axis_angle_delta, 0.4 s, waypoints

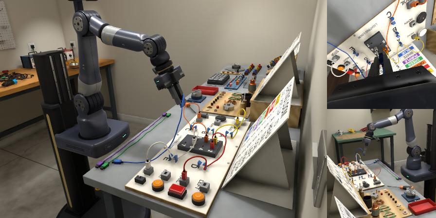R 552 -1 198, 39 9 -92, 24 95 19, 14. Base. Camera 924 -781 511, -46 81 -37, 88 48 -6

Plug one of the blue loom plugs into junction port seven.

position: 1.7 -2.2 -8.7; rotation: -0.58 -0.57 0.58 19.3; gripper: 0.0
base: 0.0 0.0 0.0
